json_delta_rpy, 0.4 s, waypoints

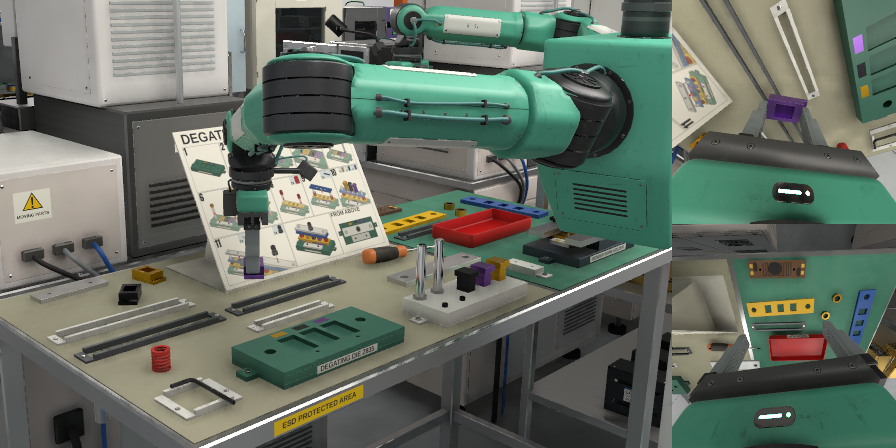R 646 -248 244, -1 0 -100, 0 -100 0, 110. L 510 405 95, 1 0 -100, -70 71 0, 48. Base. Camera -394 1371 522, 58 -77 -27, -79 -61 1

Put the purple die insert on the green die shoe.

{"right": {"position": {"x": 0.7, "y": -0.8, "z": -0.4}}, "left": {"position": {"x": 0.4, "y": -0.4, "z": 0.5}, "grip": 0.34}, "base": {"forward": 2.1, "left": -58.4, "turn_left": 0.4}}
